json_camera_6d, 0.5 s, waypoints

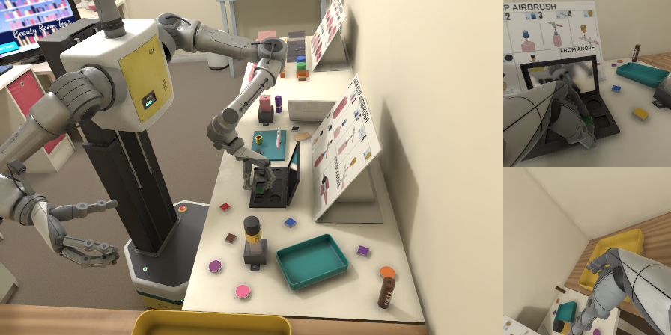R -281 117 682, 94 -3 35, 26 72 -64, 104, tips 9 -10 133, 25 112 135, 7 113 135, -11 113 131. L 25 73 1097, 10 98 15, -99 8 13, 8, tips 17 -33 123, 18 -69 124, 7 -47 73, -11 -44 65. Base. Camera 778, -10 -76 -64
{"right": {"position": [-0.281, 0.117, 0.682], "rotation": [0.235, -0.690, -0.685, 0.258, 0.724, -0.640], "gripper": 0.104, "thumb": [0.009, -0.010, 0.133], "index": [0.025, 0.112, 0.135], "middle": [0.007, 0.113, 0.135], "ring": [-0.011, 0.113, 0.131]}, "left": {"position": [0.025, 0.073, 1.097], "rotation": [-0.112, 0.159, -0.981, -0.989, 0.078, 0.126], "gripper": 0.008, "thumb": [0.017, -0.033, 0.123], "index": [0.018, -0.069, 0.124], "middle": [0.007, -0.047, 0.073], "ring": [-0.011, -0.044, 0.065]}, "base": [0.000, 0.000, 0.000]}

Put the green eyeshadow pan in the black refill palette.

{"right": {"position": [-0.281, 0.117, 0.681], "rotation": [0.235, -0.689, -0.685, 0.258, 0.724, -0.640], "gripper": 0.104, "thumb": [0.009, -0.010, 0.133], "index": [0.025, 0.112, 0.135], "middle": [0.007, 0.113, 0.135], "ring": [-0.011, 0.113, 0.131]}, "left": {"position": [0.024, 0.078, 1.101], "rotation": [-0.123, 0.159, -0.980, -0.988, 0.073, 0.136], "gripper": 0.000, "thumb": [0.018, -0.037, 0.122], "index": [0.018, -0.065, 0.123], "middle": [0.007, -0.047, 0.073], "ring": [-0.011, -0.044, 0.065]}, "base": [0.000, 0.000, 0.000]}
